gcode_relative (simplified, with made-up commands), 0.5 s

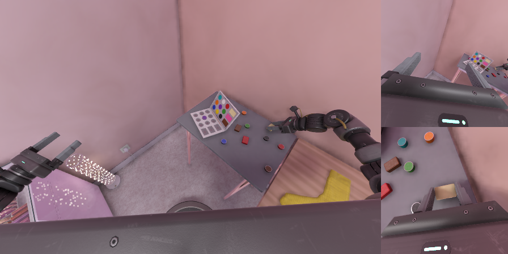R 576 -532 34, 54 37 -76, 57 -82 0, 49. L 392 435 255, 91 -41 -7, -40 -91 9, 110. Camera 125 -5 648, 61 -3 -79, -6 -100 0

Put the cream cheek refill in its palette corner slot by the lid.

T1 G91 G1 X-13.0 Y75.6 Z40.3 A-2.5 B3.8 C-16.6 S38.5
